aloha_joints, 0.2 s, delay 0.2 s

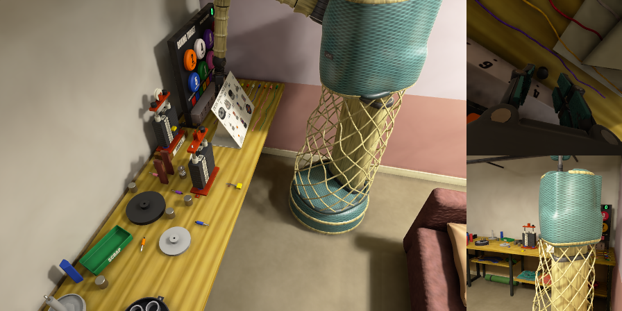R joints 120 40 -15 105 -58 -3 39, 547 -608 96, 9 -4 -99, 39 92 0, 45. Torso joints 835. Base. Camera 1154 1056 1194, -27 -67 -69, -90 43 -7
[2.089, 0.694, -0.266, 1.838, -1.010, -0.051, 0.676, 0.40, 0.835, 0.000, 0.000, 0.000]

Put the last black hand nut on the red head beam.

[2.020, 0.698, -0.234, 1.793, -1.000, -0.032, 0.673, 0.40, 0.835, 0.000, 0.000, 0.000]
